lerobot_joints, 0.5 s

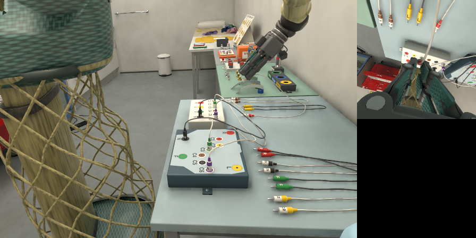R joints 93 26 60 86 -47 -79 59, 662 -47 172, -62 15 -77, -24 -97 0, 11. Torso joints 822. Base. Camera 290 -896 424, 10 90 -43, 99 -15 -7
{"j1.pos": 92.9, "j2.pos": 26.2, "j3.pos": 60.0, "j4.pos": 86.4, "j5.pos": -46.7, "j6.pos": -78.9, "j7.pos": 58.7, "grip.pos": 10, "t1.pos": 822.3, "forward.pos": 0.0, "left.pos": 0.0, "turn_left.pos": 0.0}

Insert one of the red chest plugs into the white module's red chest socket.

{"j1.pos": 103.7, "j2.pos": 26.1, "j3.pos": 54.6, "j4.pos": 106.7, "j5.pos": -63.8, "j6.pos": -60.8, "j7.pos": 78.6, "grip.pos": 0, "t1.pos": 821.7, "forward.pos": 0.0, "left.pos": 0.0, "turn_left.pos": 0.0}
